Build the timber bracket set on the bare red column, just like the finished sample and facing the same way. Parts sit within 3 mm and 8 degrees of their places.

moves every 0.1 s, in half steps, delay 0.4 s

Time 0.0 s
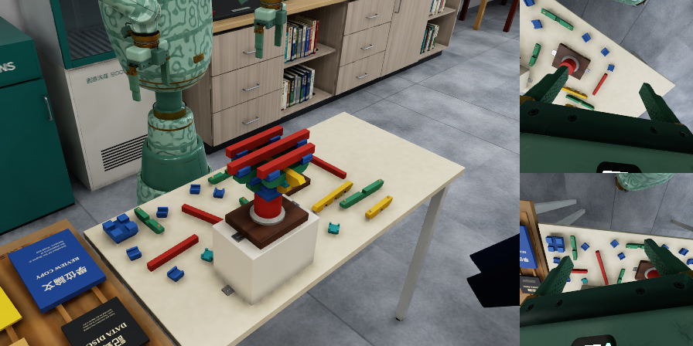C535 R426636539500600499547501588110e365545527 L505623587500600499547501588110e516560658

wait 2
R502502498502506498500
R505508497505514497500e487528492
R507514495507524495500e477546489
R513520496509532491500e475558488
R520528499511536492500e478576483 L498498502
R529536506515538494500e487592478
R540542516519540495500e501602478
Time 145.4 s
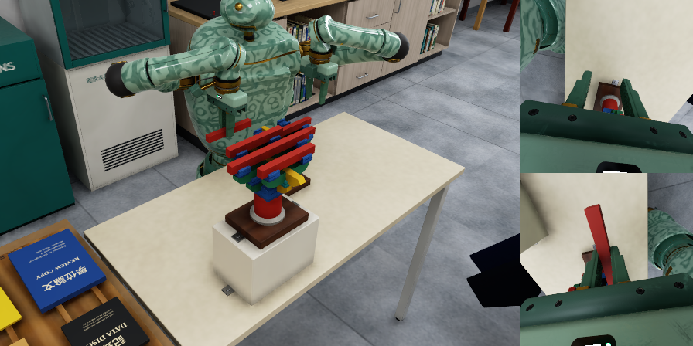C535 R478658524500600499432501573015e411625533 L543661584499600499568500426045e606626614

R561522541
R541528526
R522524515
R509512507
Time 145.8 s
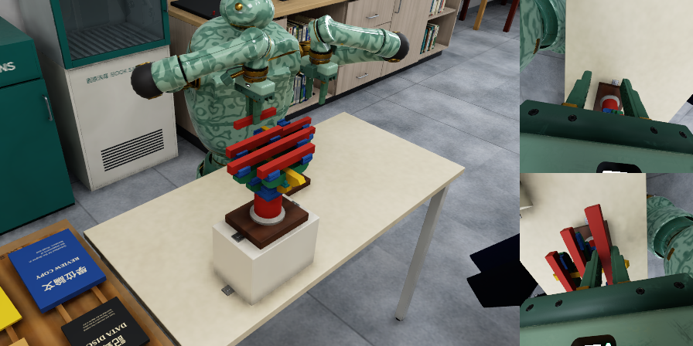C535 R498657541500600499433501575015e433625530 L543661584499600500568500426045e606626613

hold
hold
R502504502500500498500
R502508502503500496500
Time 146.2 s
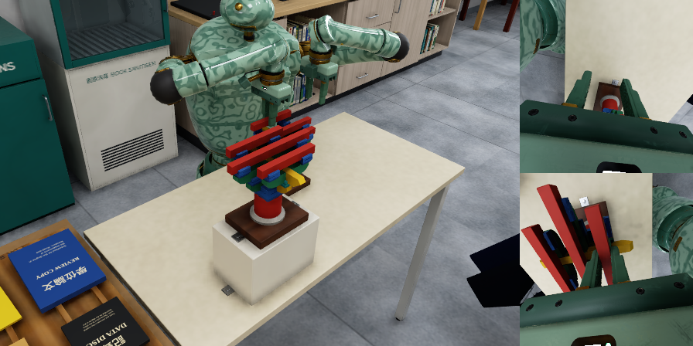C535 R506662545501600499433501575015e439628529 L543661584499600499568500426045e606626613

R502510502
R500510502
R500510502
R500508502
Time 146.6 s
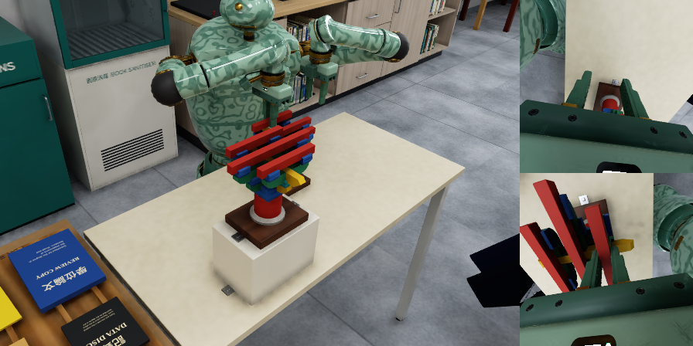C535 R506663546501600500433501575015e439629529 L543660584499600499568500426045e606626614

hold
hold
hold
R498498500500500500511
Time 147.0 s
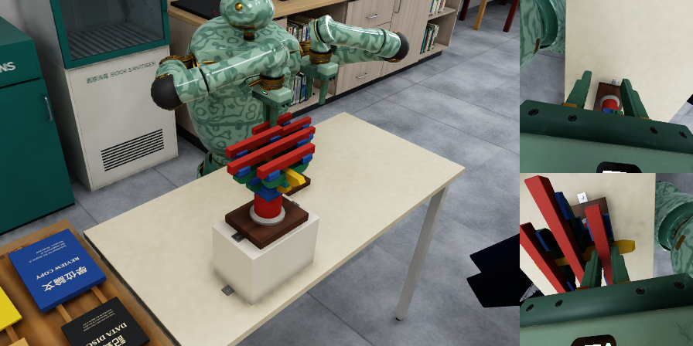C535 R506666546503600501433501575015e439631528 L543661584499600499568500426045e606626614

hold
hold
R500500502
R500488502
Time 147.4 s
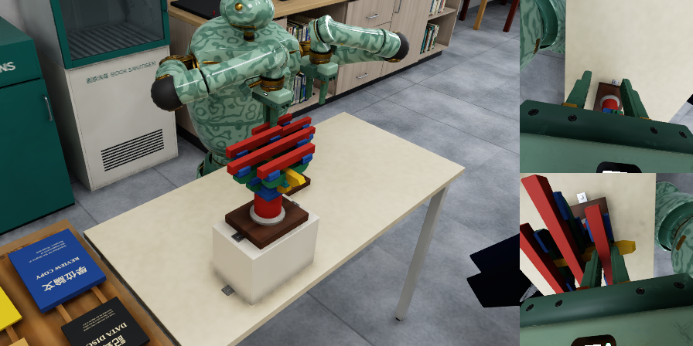C535 R506666546502600501433501575019e439632528 L543661584499600499568500426045e606626614

R500468502
R487456508500500500519e495478505
R465456521
R441466532
R423478543498500502500
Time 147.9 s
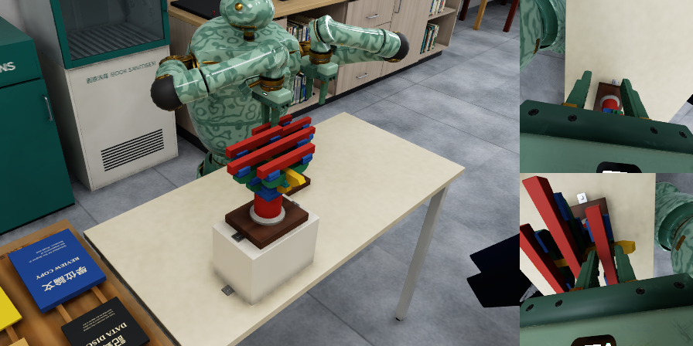C535 R506665546502600501433501575026e439631528 L543661584499600499568500426045e606626613

R414492548
R412500550
R416508546
R423514543
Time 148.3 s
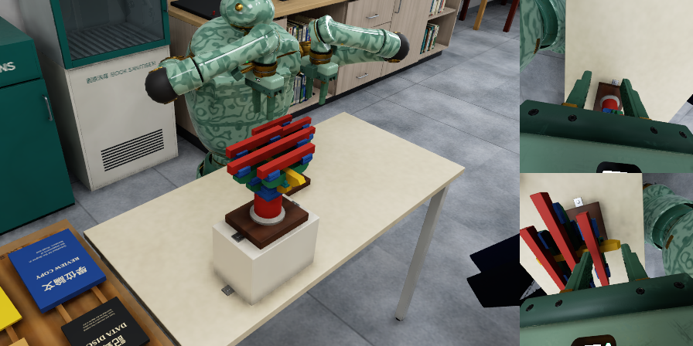C535 R499657550503600500433502575045e434627529 L543661584499600499568500426045e606626613

R438518535501500504500
R458522524
R478518513
R491508507
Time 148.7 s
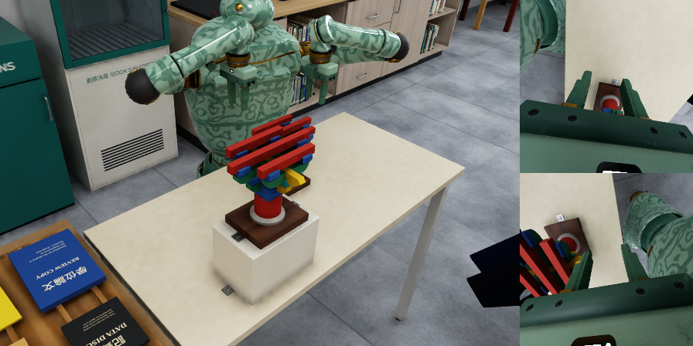C535 R481656560503600499434503575045e422629529 L543661584499600499568500426045e606626613

hold
hold
hold
hold
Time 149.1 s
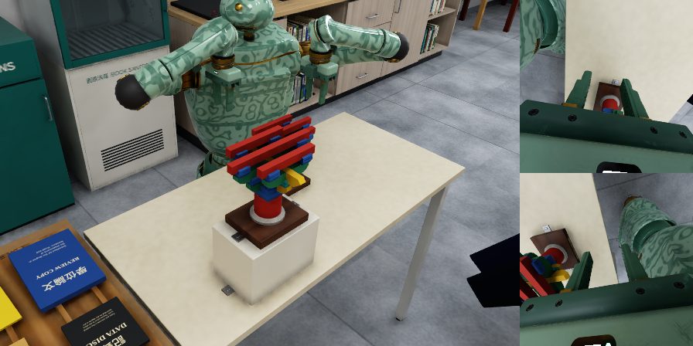C535 R471661566501600499434501575045e416633529 L543661584499600499568500426045e606626613

hold
hold
hold
hold
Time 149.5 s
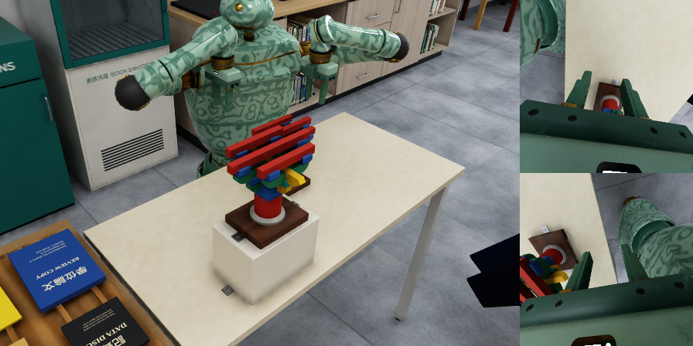C535 R471661566501600500434501575045e416633529 L543661584499600499568500426045e606626613

hold
hold
hold
hold
